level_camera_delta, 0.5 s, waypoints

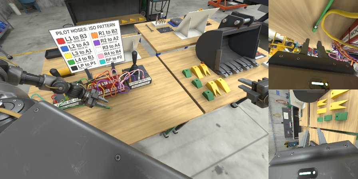R 521 388 326, 4 44 90, 42 81 -41, 27. L -196 630 352, 75 67 -5, 6 0 100, 27. Base. Head 25 53. Camera 693, 0 80 60, 100 0 0

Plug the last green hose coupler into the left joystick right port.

R500500499 L499510516500504500500 E500500
